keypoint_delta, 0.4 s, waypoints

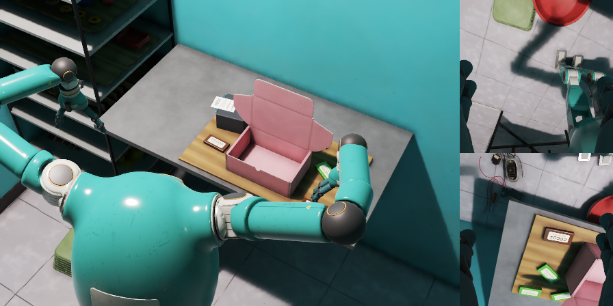R 310 1303 957, 0 100 -1, -98 0 19, 126, tips 0 -75 146, 12 74 147, -12 74 147. L -488 1299 1262, 0 100 0, 98 0 -19, 126, tips 0 75 145, 12 -74 147, -12 -74 147. Base. Camera 2354, 0 75 66, 100 0 0

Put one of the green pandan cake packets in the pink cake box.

R500500501t500500500i500500500m500500500 L500500500 B536476459
